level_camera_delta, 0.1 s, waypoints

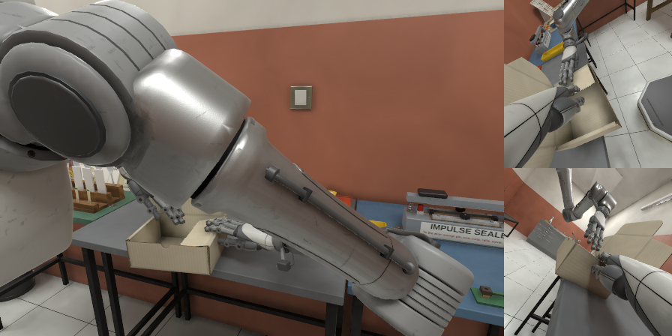R -59 457 715, -49 83 28, -72 -56 40, 39, tips 30 104 102, 28 153 106, 4 165 111, -19 156 106. L -310 348 743, -29 96 0, -96 -29 2, 39, tips 30 -104 101, 29 -154 105, 6 -165 111, -19 -156 105. Base. Camera 1265, -1 28 96, 100 2 0

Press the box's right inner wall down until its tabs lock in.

R502503499498500497498t500501500i498498502m500500500r500498502 L521520501500502497499t500500500i500500500m499499499r500501501 B500500500
